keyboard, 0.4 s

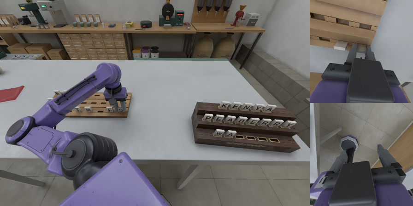R 636 169 -180, 0 100 0, 58 0 -82, 94. L -182 458 406, 0 100 0, 100 0 -1, 29. Base. Head 45 46. Camera 1555, 0 72 69, 100 0 0

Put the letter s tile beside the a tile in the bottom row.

L> d8 r24 w2 x15
